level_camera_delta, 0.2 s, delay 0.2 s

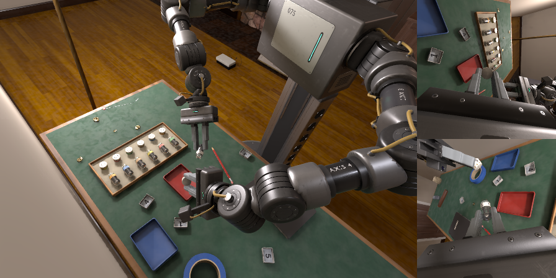R 35 571 450, 11 60 -79, -87 45 22, 21. L 5 551 311, -50 62 60, -8 -72 69, 24. Camera 1521, 8 76 64, 99 -10 0

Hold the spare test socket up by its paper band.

R474542468508507536492 L460511448463495498491
